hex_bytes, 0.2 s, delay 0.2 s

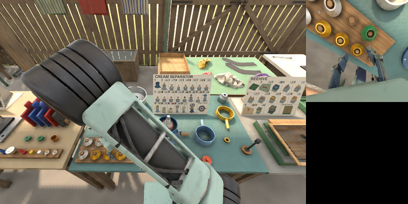R -191 703 283, 0 100 0, 66 0 75, 70. Base. Camera 765, 0 73 69, 100 0 0

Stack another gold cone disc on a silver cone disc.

7FD80B87D7FE7FA7F67DE800800800
